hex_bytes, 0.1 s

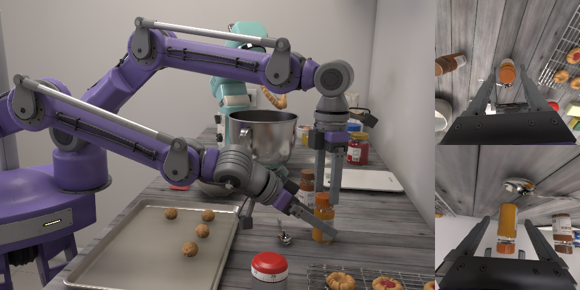R 219 378 782, 80 57 19, -23 0 97, 80. L 227 311 785, 0 100 0, 20 0 -98, 58. Camera 421, 0 26 97, 100 0 0

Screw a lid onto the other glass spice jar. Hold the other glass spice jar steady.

7F380470F8008008000187FE7F972880080080045F
